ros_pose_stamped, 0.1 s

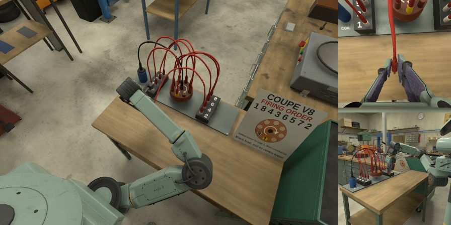R 641 104 154, 34 -1 -94, -4 -100 0, 15. Base. Camera 320 -214 851, 42 27 -86, 53 -85 -1
pose: {position: {x: 0.6407, y: 0.1036, z: 0.1537}, orientation: {x: 0.984, y: -0.020, z: 0.175, w: 0.002}}
gripper: {position: 0.0148}
base: {forward: 0.0000, left: 0.0000, turn_left: 0.000}

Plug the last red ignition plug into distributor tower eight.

pose: {position: {x: 0.6802, y: 0.0750, z: 0.1727}, orientation: {x: 0.951, y: -0.007, z: 0.310, w: -0.003}}
gripper: {position: 0.0000}
